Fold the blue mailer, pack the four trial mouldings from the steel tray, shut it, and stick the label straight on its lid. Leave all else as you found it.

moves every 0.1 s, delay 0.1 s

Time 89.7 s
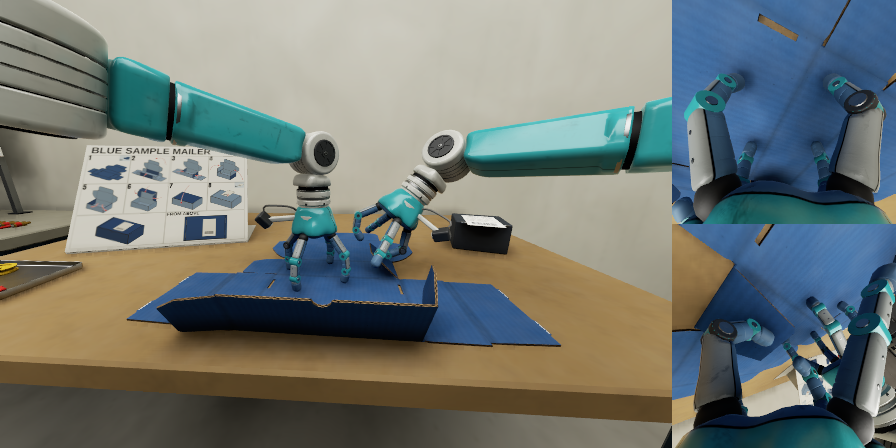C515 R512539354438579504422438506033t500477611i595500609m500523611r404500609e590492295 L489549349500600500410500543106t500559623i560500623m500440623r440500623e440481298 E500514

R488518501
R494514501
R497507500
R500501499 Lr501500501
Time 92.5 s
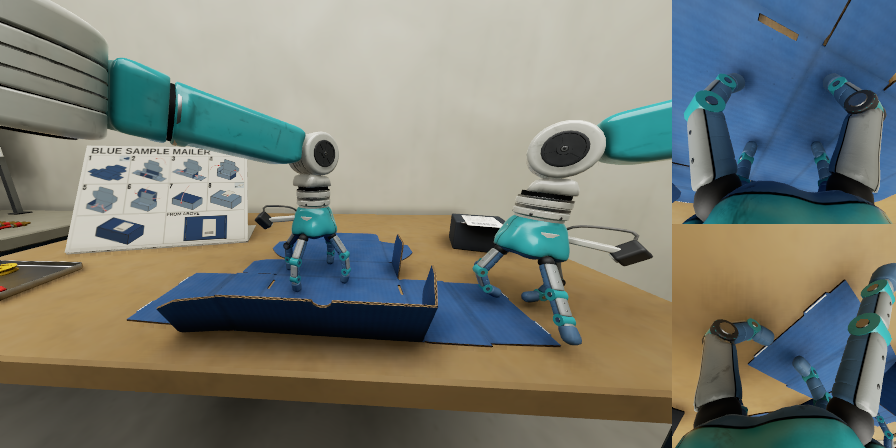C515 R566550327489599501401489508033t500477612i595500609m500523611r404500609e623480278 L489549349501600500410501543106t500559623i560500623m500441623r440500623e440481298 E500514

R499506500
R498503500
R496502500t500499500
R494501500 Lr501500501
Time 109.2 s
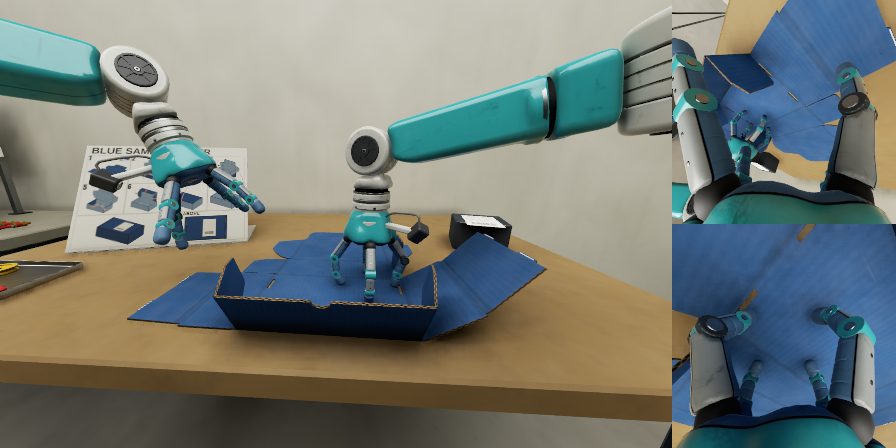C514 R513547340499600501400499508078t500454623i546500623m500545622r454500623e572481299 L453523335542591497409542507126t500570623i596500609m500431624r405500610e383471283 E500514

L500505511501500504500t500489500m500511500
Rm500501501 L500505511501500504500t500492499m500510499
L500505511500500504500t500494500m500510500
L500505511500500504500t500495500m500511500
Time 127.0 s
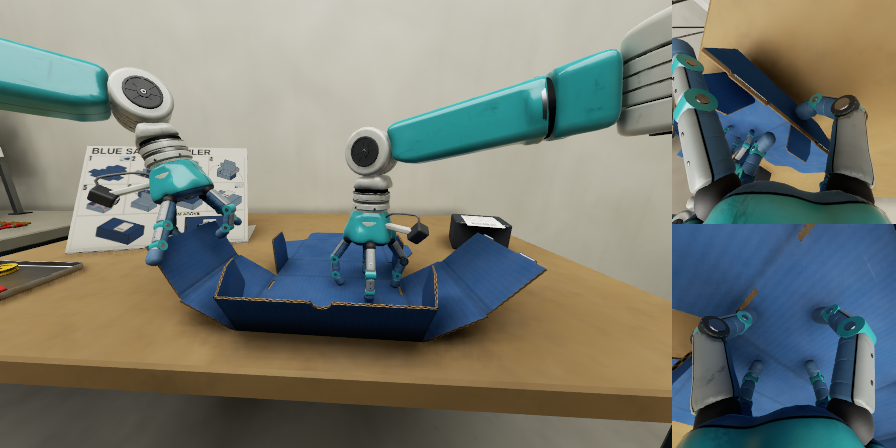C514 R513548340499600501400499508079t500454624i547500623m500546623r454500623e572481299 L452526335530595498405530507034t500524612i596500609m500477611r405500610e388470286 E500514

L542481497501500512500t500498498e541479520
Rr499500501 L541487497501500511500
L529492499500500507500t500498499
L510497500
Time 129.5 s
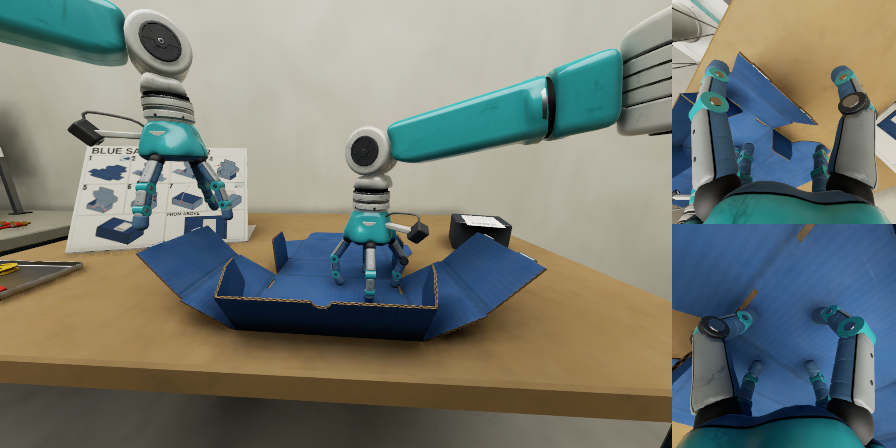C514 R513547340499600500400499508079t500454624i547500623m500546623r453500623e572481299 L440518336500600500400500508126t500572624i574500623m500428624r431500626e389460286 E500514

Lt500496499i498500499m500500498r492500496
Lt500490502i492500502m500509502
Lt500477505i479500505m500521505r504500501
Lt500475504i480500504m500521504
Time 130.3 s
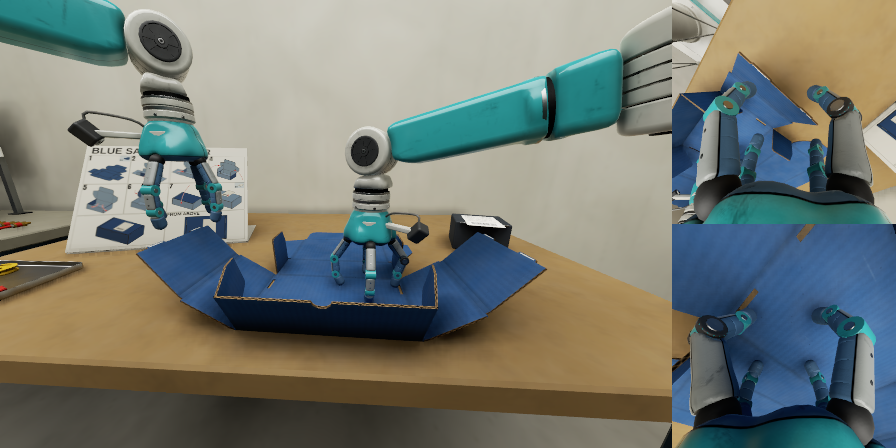C514 R513547340499600500400499508079t500454623i547500623m500546623r453500623e572481299 L440518336500600500400500508065t500538627i541500627m500460627r440500629e389460286 E500514

Lt500491496i491500498m500507498
Lt500493497i492500498m500507498
Li494500497m500506497
Li495500497m500506497
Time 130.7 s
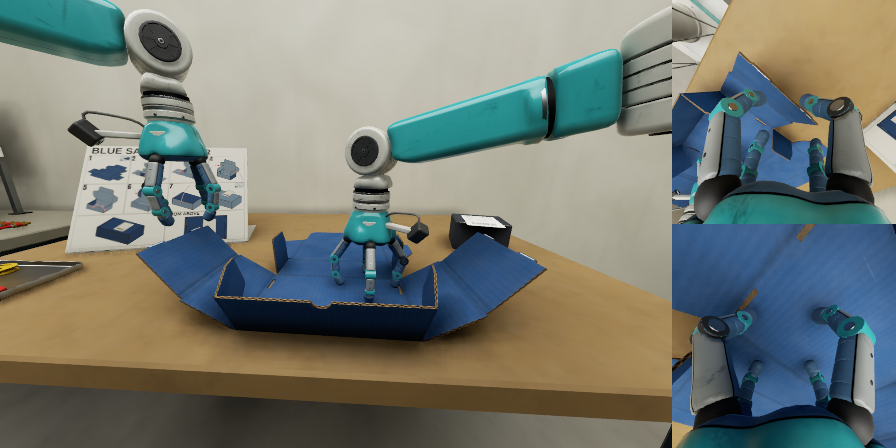C514 R513547340499600500400499508079t500454624i547500623m500546623r453500623e572481299 L440518336500600500400500508051t500531624i532500625m500467625r440500629e389460286 E500514

hold
R501510499t500498500i496500501m500502500r499500501 L502499502500501500500
R501503499t500497499 L509499508501507500500
R500496499500499500500i497500501 L516499515502514500500
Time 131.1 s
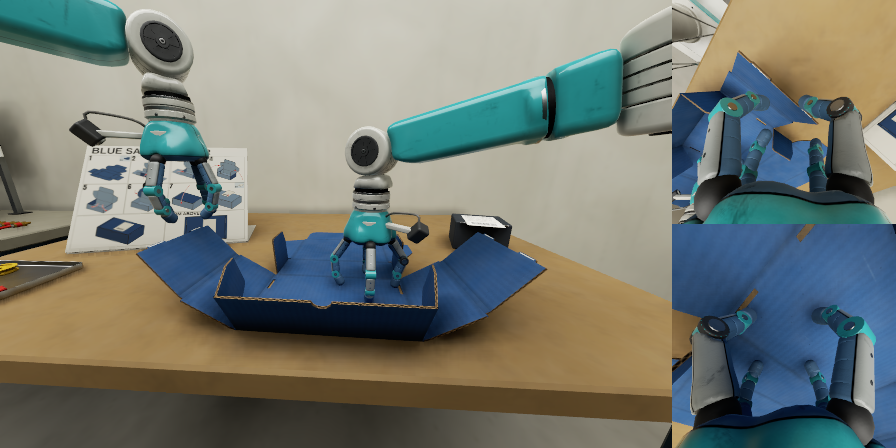C514 R513547340499600500400499508081t500452623i546500623m500547623r453500623e572481299 L442517337500600500401500512047t500530624i530500623m500470623r440500629e391460287 E500514

R499494497500493500500t500499500i498500500r499500501 L520498518502517501500
R496493494500486500500i501500500r499500500 L520497517502518501500
R495494492500483500500i504500499 L520497516503518501500
R495495492500482500500r500500499 L520498516503517501500
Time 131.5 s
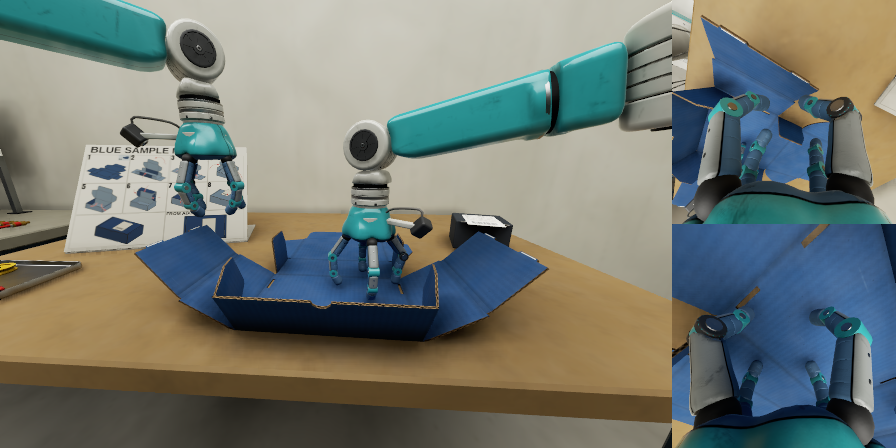C515 R512545338499600500400499491083t500451623i545500624m500548623r452500624e572480299 L450517345499600504407498537047t500530624i530500623m500470623r440500629e400462291 E500514

R495496492500482500500 L520498517502517501500
R495496492500483500500e499496500 L520498517502517501500
R495496491500483500500i501500500e497495501 L520498516503517500500
R495496492500483500500 L521499516503518500500
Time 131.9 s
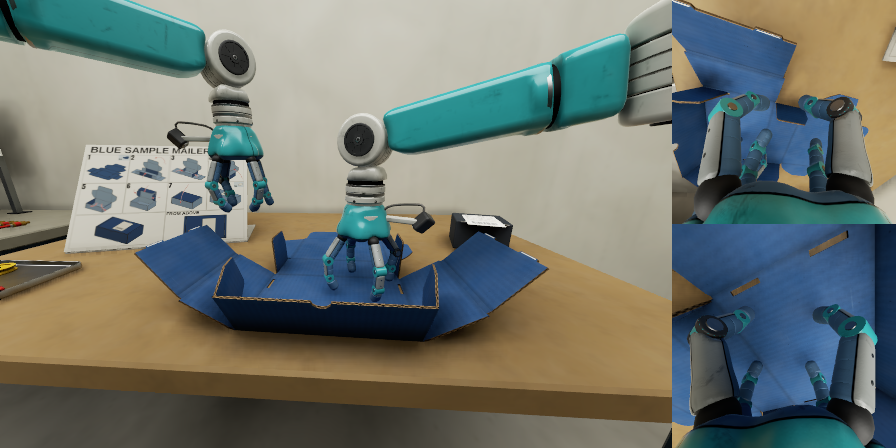C515 R509544334500600500407500463083t500451623i548500623m500548623r452500623e572478299 L460517354500600508422495562047t500530624i530500623m500470623r440500629e411463295 E500514

R495496492500482500500 L523504518503517501500
R495496492500482500500 L525512518502515501500
R495496492500483500500 L522526514501510500500
R495497493500484500500 L517538508501504500500e522520504
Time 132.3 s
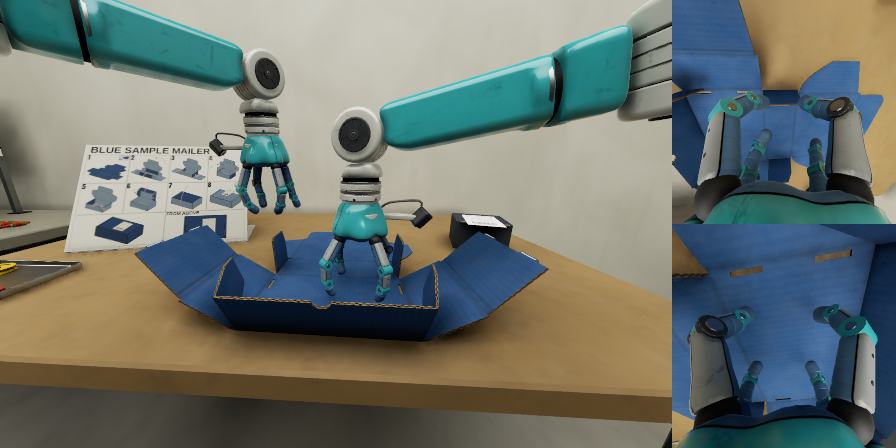C515 R507543331500600500418500442083t500451623i548500623m500548623r452500623e571478299 L469523360501600509434493575047t500530624i530500623m500470623r440500629e424468298 E500514

R496505495500490500500 L509536503
R499514497 L503526500
R501517499 L500518499
R500514499500500500500 L500513499
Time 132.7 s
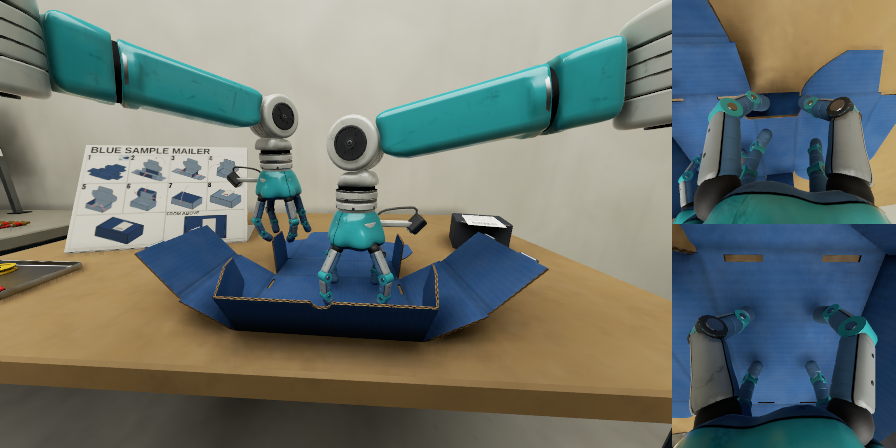C515 R506547330500600500424500435083t500451623i548500623m500548623r452500623e571480299 L471536361500599510435493576047t500530624i530500623m500470623r440500629e427475299 E500514

R501509499 L500506500
R501509499
Rr499500501
hold
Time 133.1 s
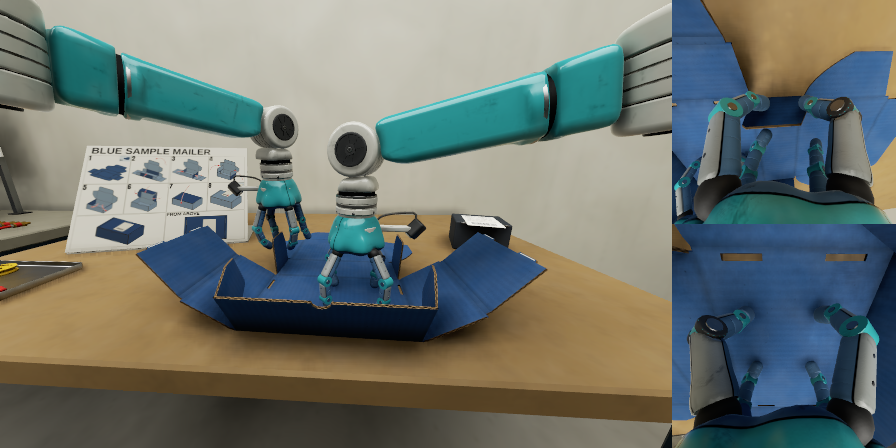C515 R506548331499600500424500435084t500451623i549500623m500548623r452500622e570481299 L471538362500599510435492575047t500530624i530500623m500470623r440500629e427476299 E500514

Rt500501500
Ri499500501r498500501 L500499500
Lt500484501i492500502m500508502r492500497
Lt500482499i489500500m500511499r502500500
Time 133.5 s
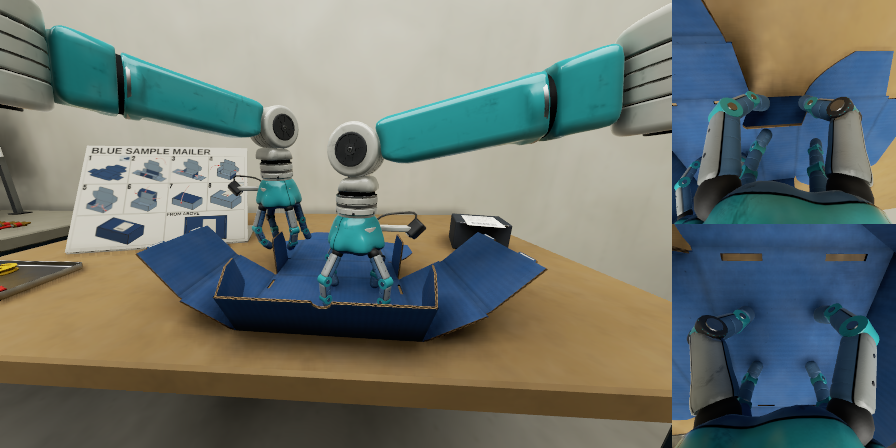C514 R506548331499600500424500435083t500451623i549500623m500548623r453500623e571481299 L471538362500599510435492575043t500528624i529500623m500471624r439500629e427476299 E500514

Lt500481498i488500500m500512499r521500504
Rm500500501 Lt500478492i486500497m500514497
Rr497500502 Lt500483493i486500496m500513496r521500502
Ri499500502 Li486500495m500513496r522500500
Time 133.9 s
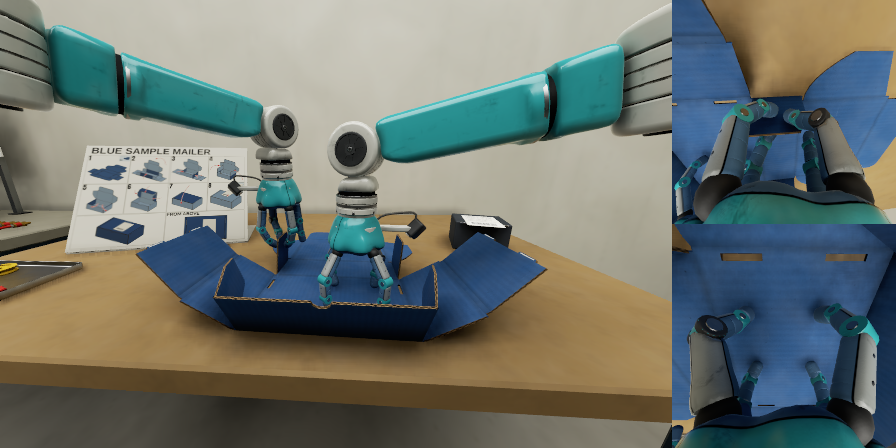C515 R506547331499600500424500435083t500451623i549500623m500548623r453500623e571481299 L471538362500599510435492575004t500502619i514500622m500485622r460500633e427476299 E500514

Lt500490494i486500494m500514494
Lt500487493i487500494
Rm500501500r496500501 Lt500484489i487500494r505500499
Ri498500501 Lt500480484
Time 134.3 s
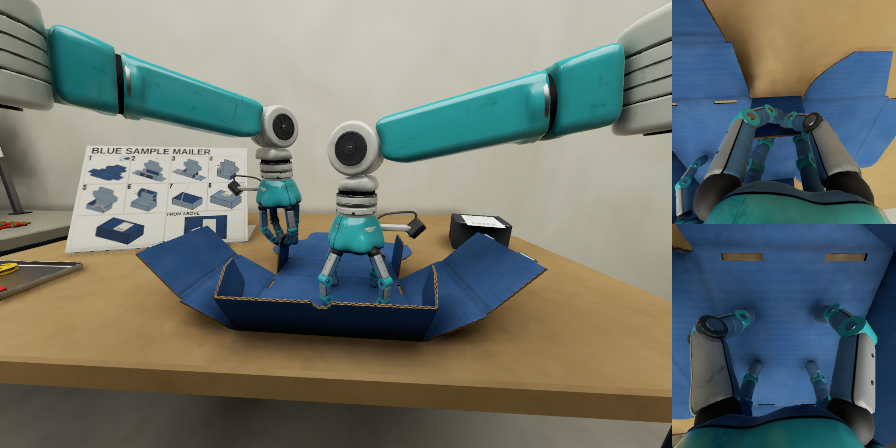C515 R506547331499600500424500435083t500452623i549500623m500548624r453500623e571481299 L471537362500599510435492575002t500500620i509500621m500485623r477500632e427476299 E500514

Lt500490492r503500499
Rr495500501 Lt500495495r505500498
Lt500493492r507500498
Rr495500500 L499499498t500491489r507500497
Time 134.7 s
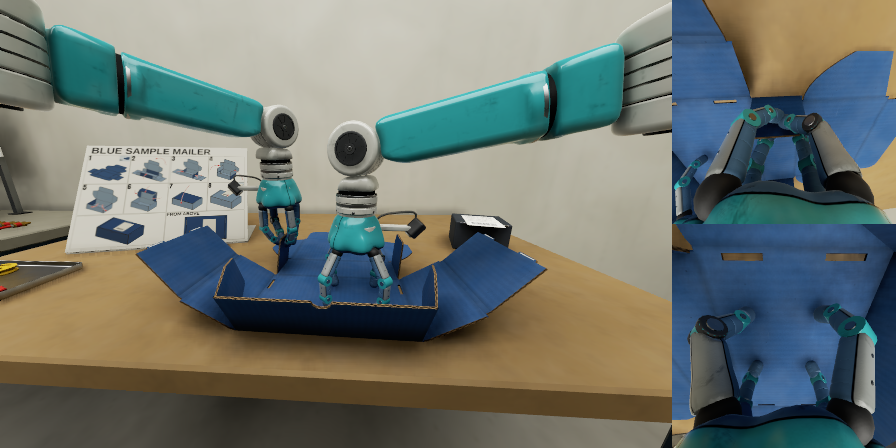C514 R506547331499600500424500435083t500452623i549500623m500548623r453500623e570481299 L471537361500599510435493575002t500501619i508500622m500486623r483500630e427476299 E500514

Rr494500500 L499497495t500489488r507500497
L498494489t500492494r507500497
L498492484t500494497r509500496
R501510499500500500500 L498492479t500490496r512500495
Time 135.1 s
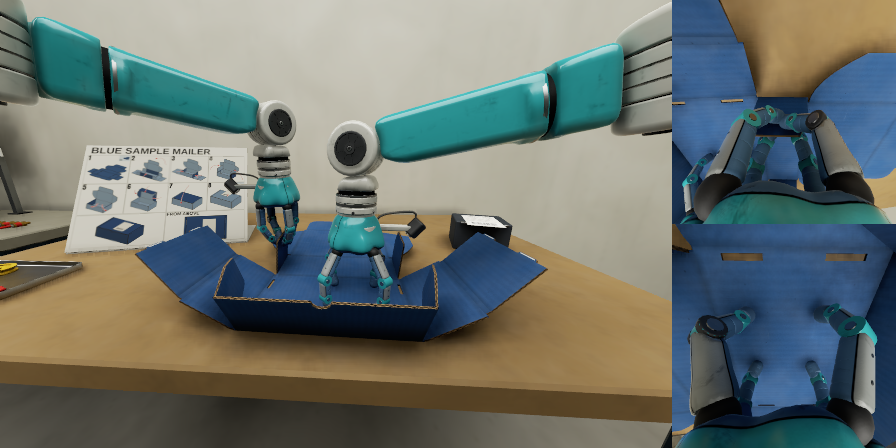C515 R506547331499600500424499435083t500452623i549500623m500548623r453500623e570481299 L470535357500599511434492575002t500503619i508500621m500487623r487500628e422474299 E500514

Rr493500501 L499494476t500484492r513500493
Ri497500501 L499497473t500480488r515500492e480491496
L499501472t500478484r516500492
L499507472t500476481r519500491
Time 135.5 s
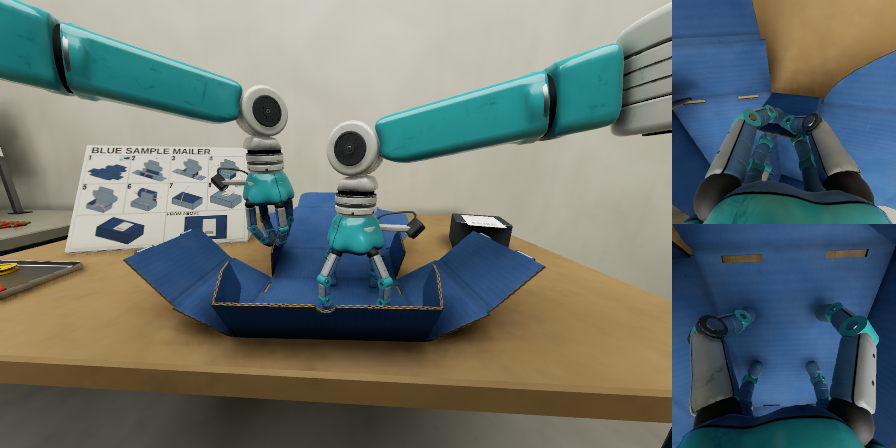C515 R506547331499600500425499434084t500452623i550500623m500549623r452500623e570481299 L469534348500599512434491575003t500500620i509500622m500484624r488500627e414470297 E500514

Ri494500501m500499500 L500512474
L500515478498501500500
L500517482m500518491
Ri494500500 L500518485t500479483m500519490r520500490
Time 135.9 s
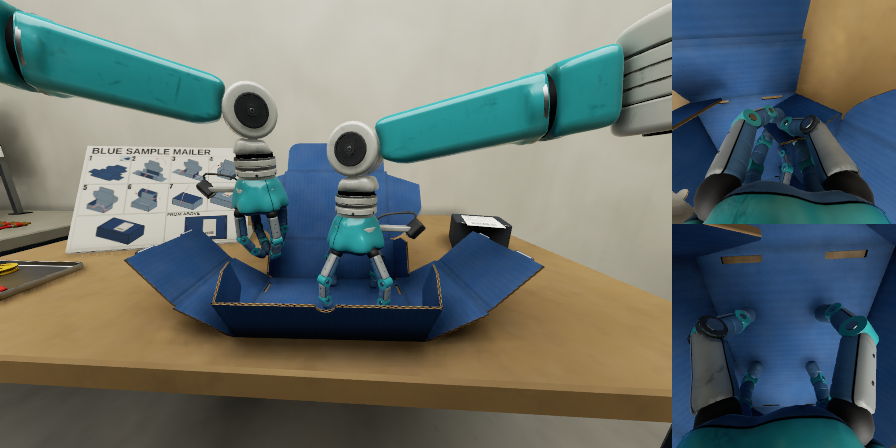C514 R506547331499600500425499434083t500452623i550500623m500549623r451500623e570481300 L469537339501599512434491574004t500498619i509500622m500480626r487500627e408471296 E500514

Ri493500500 L500517489t500480483m500521489r521500490
Rr495500500 L501515493
L501514497t500481483m499523488r522499489
Rm500499500 L501512499r523499489
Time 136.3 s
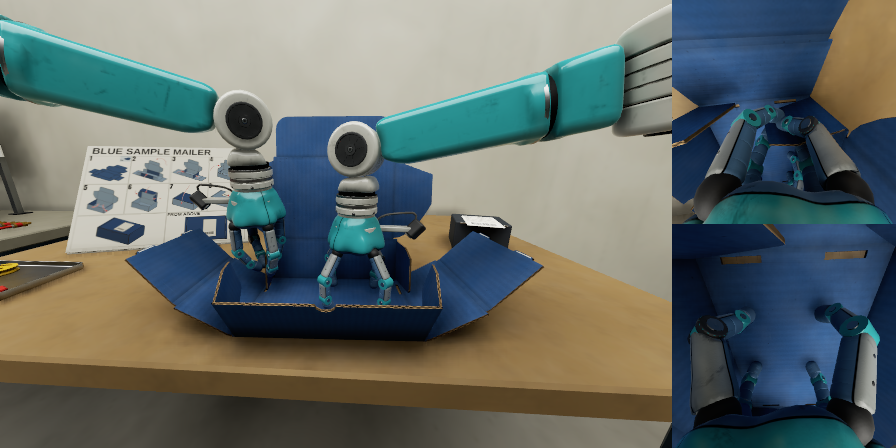C514 R506547331499600500424499434083t500452623i550500623m500549623r451500623e571481300 L469540337501599512434491574005t500497620i509500622m500479626r486500628e407472296 E500514

Rt500499500i493500501
Ri492500501
Rr496500501
Rm500498500
Rr497500501 L502509501
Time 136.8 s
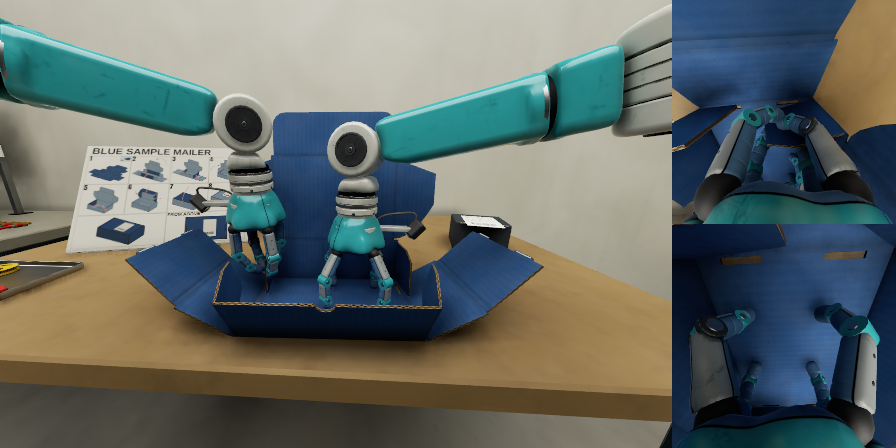C514 R506547331499600500424499435084t500452623i549500623m500549623r450500623e571481300 L469541336501599512434492575006t500498620i509500622m500478626r486500628e407473296 E500514

Ri492500501 L502511499
R501509501 L501512498
Ri491500501r498500501
hold
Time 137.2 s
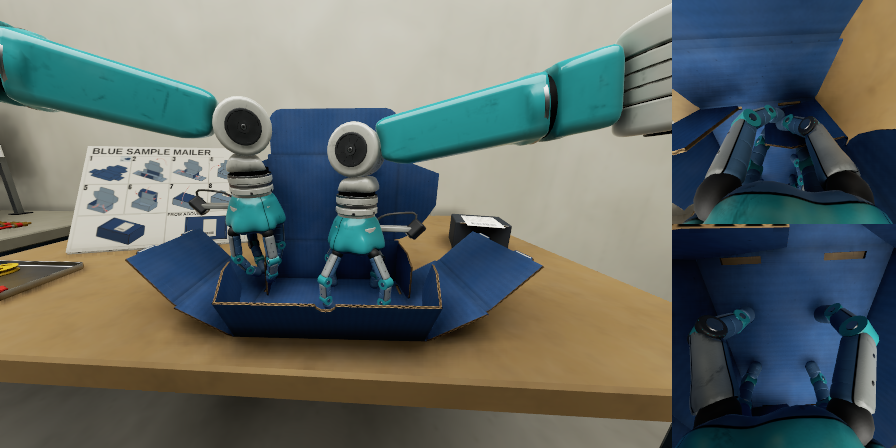C514 R506547331499600500424500435083t500451623i549500623m500548623r450500623e571481300 L469542336501599512434492575006t500497619i509500622m500478626r486500628e407473296 E500514

L502508501
Rr499500501
R501506501
R501501501i491500501
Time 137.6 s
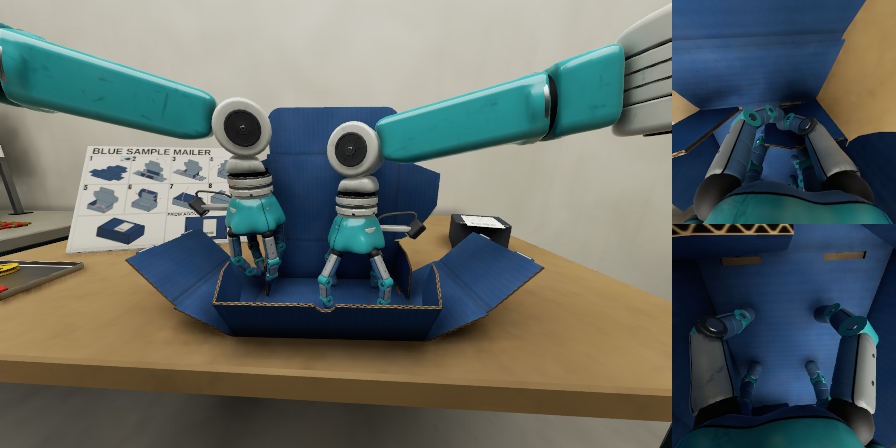C514 R506547331499600500424500435083t500451623i549500623m500547623r450500623e571481300 L469542336501599512434492574007t500497620i509500622m500478626r486500628e407473296 E500514

R501486501m500501500
R501464502r501500500e504479500
R501449500500503500500i503500500e503470500
R501450498500507500500i506500499r502500499e503471499
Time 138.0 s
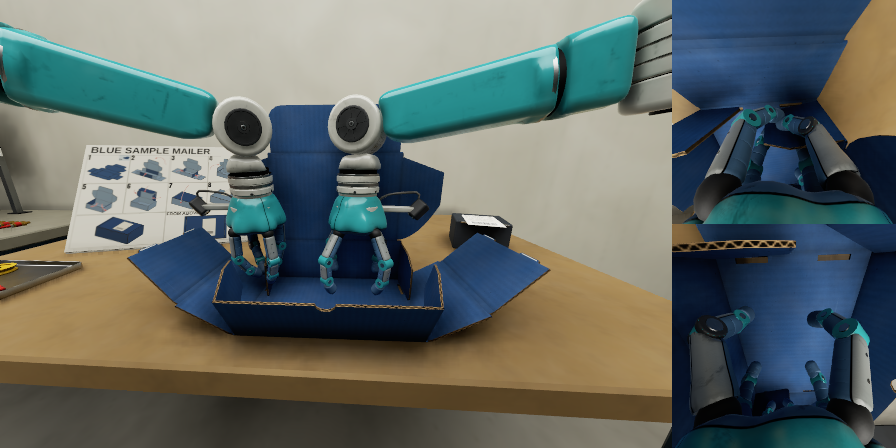C515 R507535330499600500423500436083t500451623i541500624m500548623r450500624e572473299 L469542336501599512434492575006t500497620i509500622m500478626r486500628e407473295 E500514

R503460497500512500500i507500499
R504473495500516500500
R504482494499519500500
R504487494499519500500
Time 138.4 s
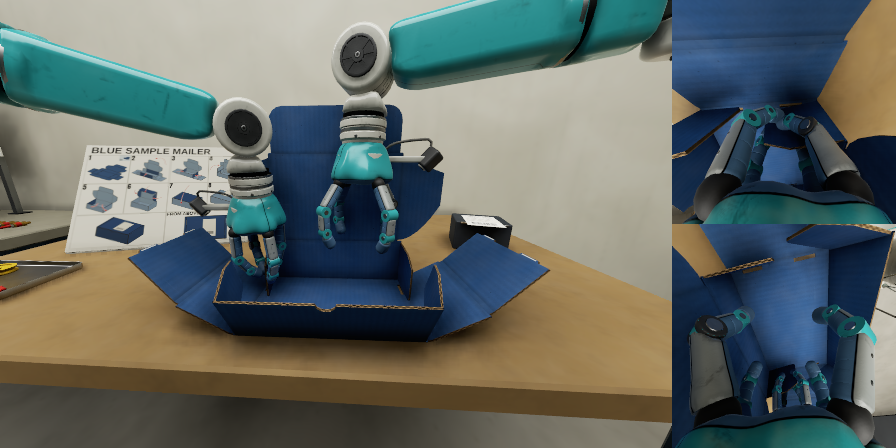C515 R508521328499600500409499458083t500451623i548500623m500548623r451500623e574466299 L469542336501599512434492575006t500497620i509500622m500478626r486500628e407473295 E500514

R504489493500519500500
R504490493500519500500
R504490494500519500500
R504490494500520500500e505491498
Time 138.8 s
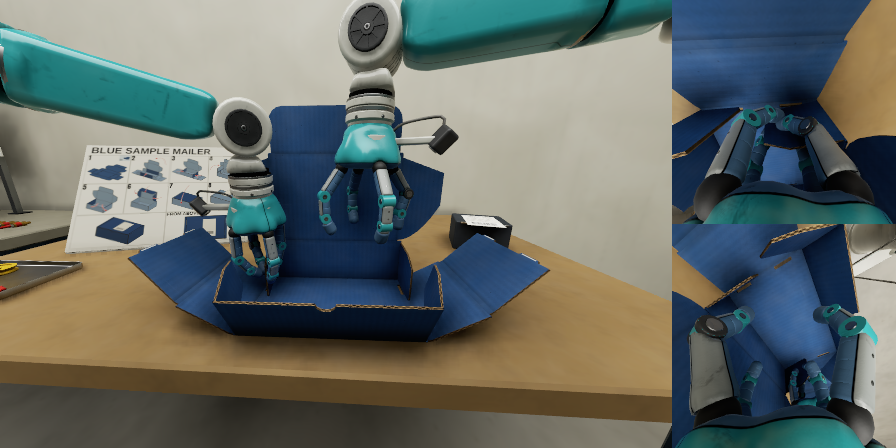C515 R510517325499600501402499481083t500451623i548500623m500548623r451500623e577463298 L469542336501599511434492575006t500497620i509500622m500478626r486500628e407473295 E500514

R504490494499520499500e505489497
R504490494499519500500
R503492495500514500500
R502497497500507500500
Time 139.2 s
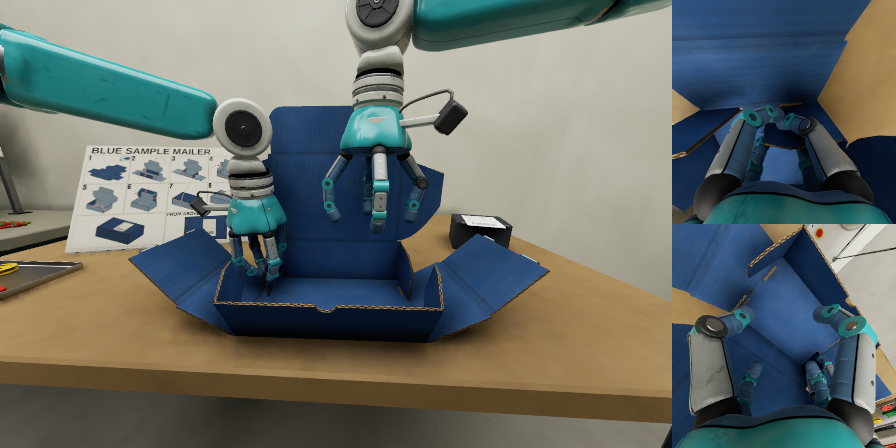C515 R511514323499600500400499508083t500451623i548500623m500548623r451500623e579459297 L469542336501599512434492575006t500497620i509500622m500478626r486500628e407473296 E500514

R500499500
hold
hold
Rt500499500i503500500m500502500r498500500
Rt500493502i511500500m500507502r489500500
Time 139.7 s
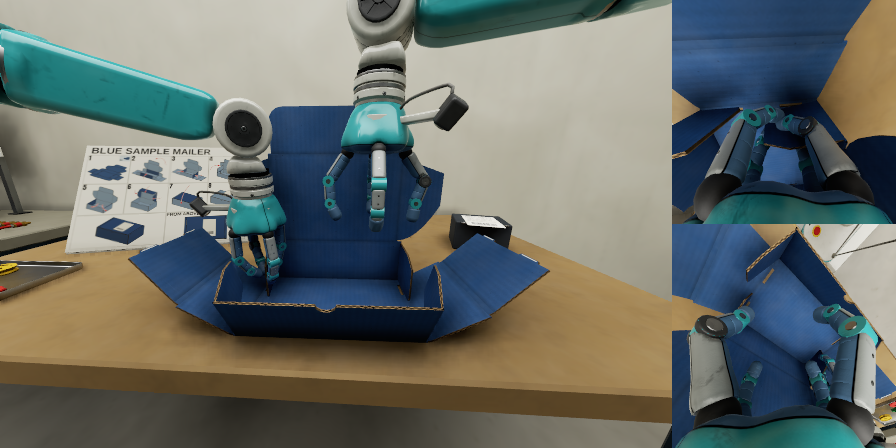C515 R512514323499600500400499510085t500451623i549500623m500549623r451500623e579459297 L469542336501599511434492575006t500497620i509500622m500478626r486500628e407473295 E500514

Rt500485502i531500496m500516502r471500497
Rt500482500i537500492m500521500r459500489
Rt500485499i533500488m500517499r464500486
Rt500489498i521500489m500510498r479500489
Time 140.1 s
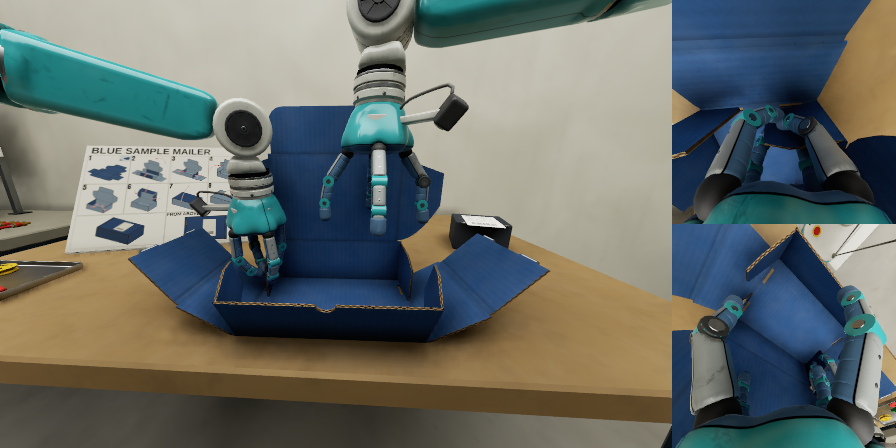C515 R511514323499600500400499510122t500433624i584500617m500568624r415500617e579459297 L469542336501599512434492575006t500497620i509500622m500478626r486500628e407473295 E500514

Ri512500491r492500495
Rr495500496
Rr495500496
R512499501500504500500t500510500m500492500r494500495
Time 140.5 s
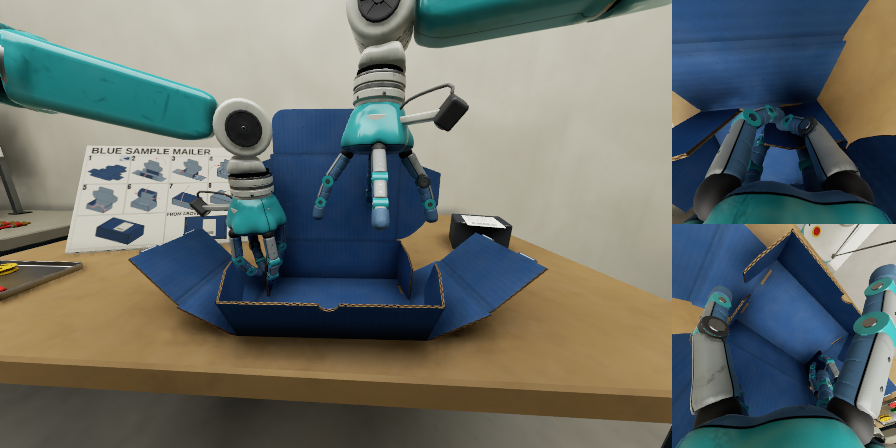C515 R511514323499600500400499510126t500427623i595500609m500572623r408500613e579459297 L469542336501599512434492575006t500497620i509500622m500478626r486500628e407473296 E500514

R533499503500510500500t500513500m500488500r495500496
R549499504500515500500m500489500
R553500504499517500500t500508499m500490499
R552500504499517499500t500507500m500489500e540496484
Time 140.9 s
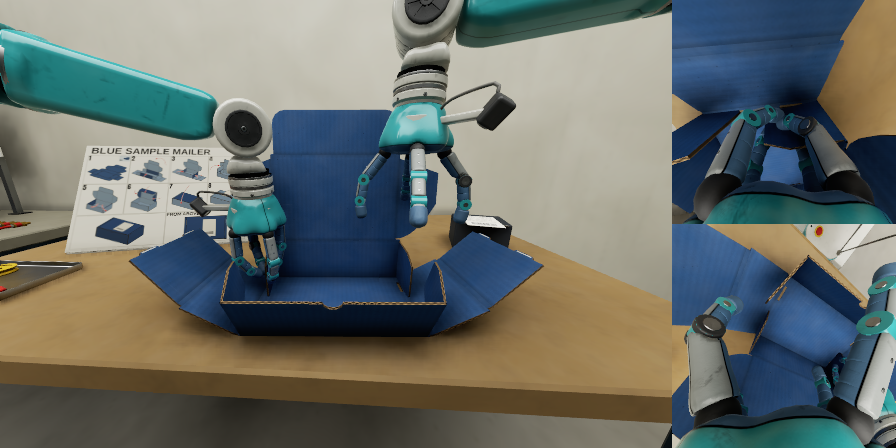C515 R529514324499600500404499529106t500440623i596500609m500559623r405500610e595459293 L469542336501599512434492575006t500497620i509500622m500478626r486500628e407473295 E500514

R552500504500517499500t500506500m500489500 L500507499
R552499504500516500500t500506500m500495500
R552499504499516500500t500506500m500495500
R552499504499516499500t500503500m500499500
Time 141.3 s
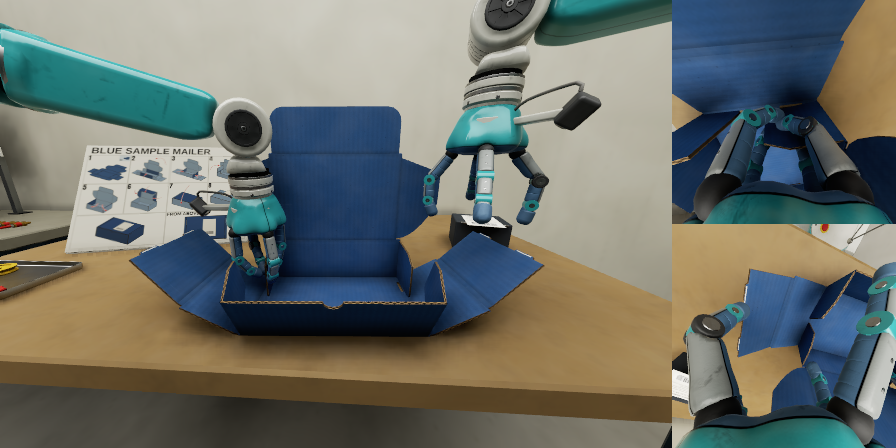C515 R551514326499600500414499551089t500448623i596500608m500550623r404500609e611458284 L469542336501599512434492575006t500497620i509500622m500478626r486500628e407473295 E500514

R552499504500517499500t500505501i498500502m500484499r501500501
R552500503500517500500t500499500i501500500m500498500r500500499e527497476
R552500503500516500500t500502500
R546508504500514499500
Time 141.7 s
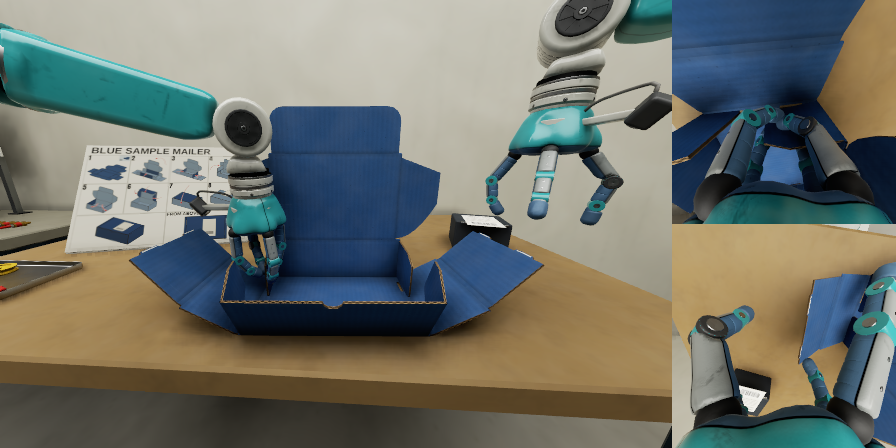C515 R577514327499600500431500573081t500451623i596500608m500545623r406500611e623458274 L469542336501599512434492575006t500497620i509500622m500478626r486500628e407473296 E500514

R537524503500512499500t500502500
R524537502500508500500r498500498
R511546500r498500498
R502539500r498500498
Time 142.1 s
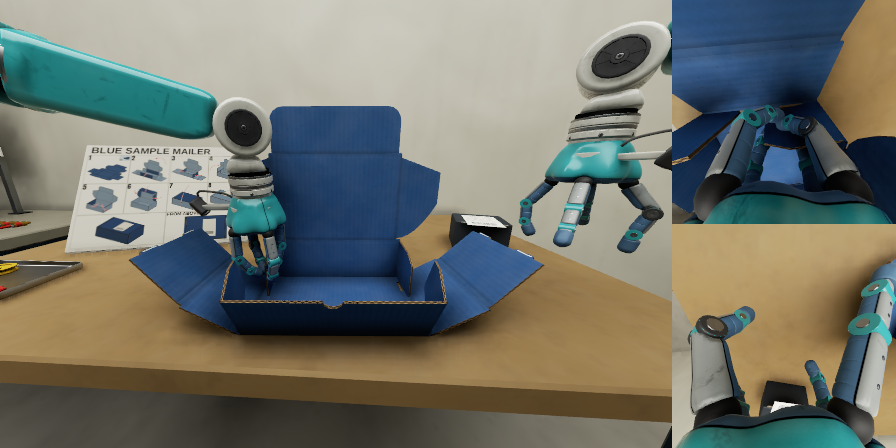C515 R585531328500600500439500579082t500452623i595500609m500547623r408500612e628464271 L469542336501599512434492575006t500497620i509500622m500478626r486500628e407473295 E500514

R499519499r498500498
Rr496500496
hold
R500499501
